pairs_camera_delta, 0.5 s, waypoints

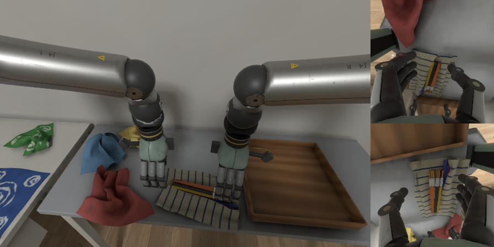R 121 162 536, -3 81 59, -18 57 -80, 105, tips 0 -62 146, 23 60 147, 0 60 147, -23 60 147. L -76 147 549, 6 82 57, 14 -58 81, 65, tips 0 42 145, 23 -40 146, 0 -40 146, -23 -40 146. Base. Camera 551, 0 -76 -65

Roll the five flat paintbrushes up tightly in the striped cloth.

R: position x=-1 y=+18 z=-4 rotation rx=+1.6 ry=+2.3 rz=+0.4 grip=-26 thumb thumb_x=+0 thumb_y=+13 thumb_z=+0 index index_x=+0 index_y=-14 index_z=+0 middle middle_x=+0 middle_y=-13 middle_z=+0 ring ring_x=+0 ring_y=-14 ring_z=+0 | L: position x=+21 y=+12 z=+3 rotation rx=+1.7 ry=+1.3 rz=+3.8 grip=+2 thumb thumb_x=+0 thumb_y=+0 thumb_z=+0 index index_x=+0 index_y=-1 index_z=+0 middle middle_x=+0 middle_y=-1 middle_z=+0 ring ring_x=+0 ring_y=-1 ring_z=+0 | base forward=+0 left=+0 turn_left=+0.0
